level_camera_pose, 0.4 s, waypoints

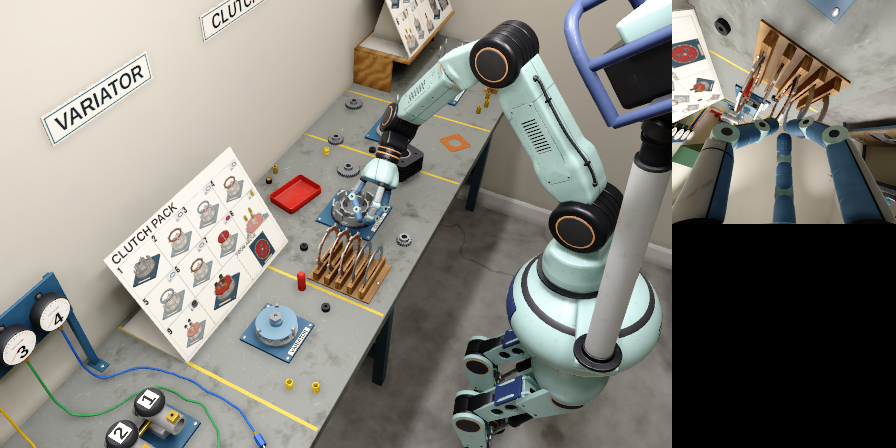R 76 977 998, -33 70 -63, 89 0 -46, 9, tips 0 -16 145, 10 6 144, -10 6 144. Base. Camera 1111, 0 71 71, 100 0 0
R519744499467570437589500454009t500500500i500500500m500500500 B500500500

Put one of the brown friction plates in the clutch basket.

R519745499467571437588500453019t500498502i506503502m494503502
